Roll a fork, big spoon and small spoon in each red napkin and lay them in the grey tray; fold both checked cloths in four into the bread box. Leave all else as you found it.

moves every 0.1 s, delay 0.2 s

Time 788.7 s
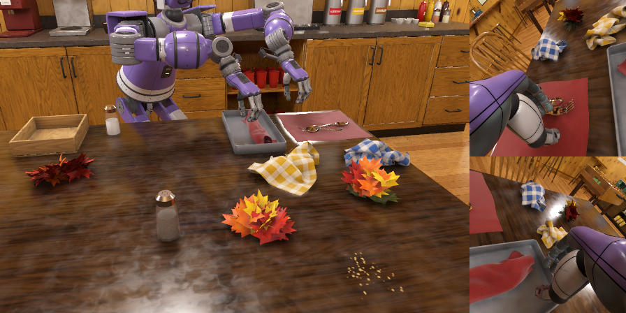C526 R510602530501600499575499434031t515524625i521570625m504570626r487570622e416551538 L554602574501600500433501574031t515476624i521430625m504430625r487429622e543539667

B506525484
B506527483
B507530481
B507531480
B507533479
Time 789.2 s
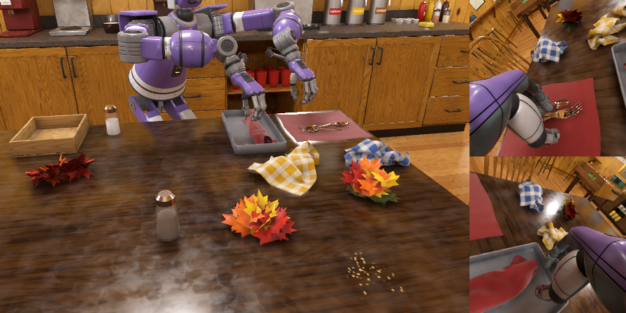C526 R514602532501600499571499429031t515524625i521570625m504570626r487570622e420551545 L560602574500600500437501578031t515476624i521430625m504430625r487429622e554539667

B508534478
B508535478
B508536477
B508537476
B509539475
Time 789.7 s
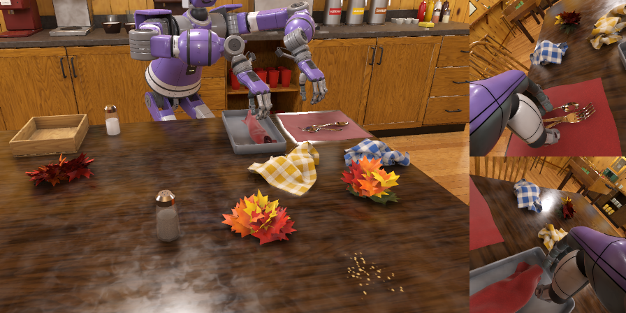C526 R519602534500600499565499424031t515524625i521570625m504570626r487570622e426551555 L568603572500600500444501583031t515476624i521430625m504430625r487429622e569539666

B509540475
B510541474
B510541474
B509540474
B509541474
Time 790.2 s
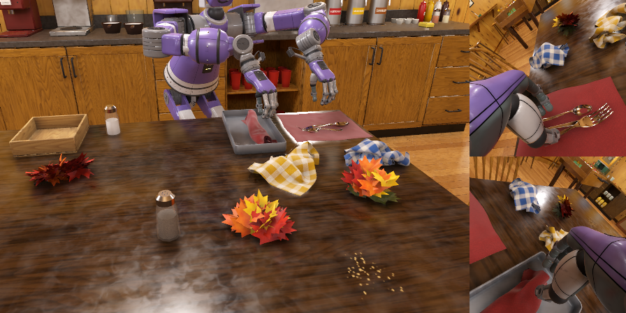C526 R525602537500600499557499418031t515524625i521570625m504570626r487570622e434551566 L577602570500600499452501587031t515476624i521430625m504430625r487429622e586539663

B510542473
B510542474
B509540474
B509541474
B509540474
